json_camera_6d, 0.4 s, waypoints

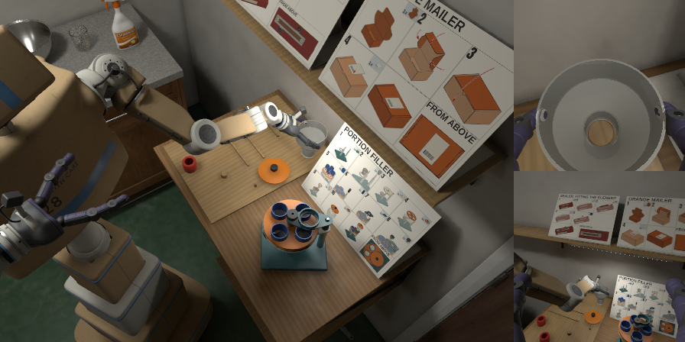R -292 16 744, 61 -61 51, 79 50 -36, 126, tips 0 -74 146, 0 74 147. L 194 -137 1516, 71 20 68, 30 78 -55, 106, tips 0 63 147, 0 -60 147. Base. Camera 1289, 0 -57 -82
{"right": {"position": [-0.292, 0.016, 0.744], "rotation": [0.035, -0.622, -0.782, 0.790, 0.496, -0.360], "gripper": 0.126, "thumb": [0.000, -0.074, 0.146], "index": [0.000, 0.074, 0.147]}, "left": {"position": [0.194, -0.137, 1.516], "rotation": [0.642, -0.587, -0.493, 0.297, 0.783, -0.546], "gripper": 0.106, "thumb": [0.000, 0.063, 0.147], "index": [0.000, -0.060, 0.147]}, "base": [0.000, 0.000, 0.000]}

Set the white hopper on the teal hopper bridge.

{"right": {"position": [-0.292, 0.016, 0.745], "rotation": [0.035, -0.622, -0.782, 0.790, 0.496, -0.360], "gripper": 0.126, "thumb": [0.000, -0.074, 0.146], "index": [0.000, 0.074, 0.147]}, "left": {"position": [0.193, -0.149, 1.495], "rotation": [0.637, -0.580, -0.507, 0.280, 0.788, -0.549], "gripper": 0.091, "thumb": [0.000, 0.031, 0.147], "index": [0.000, -0.012, 0.142]}, "base": [0.000, 0.000, 0.000]}
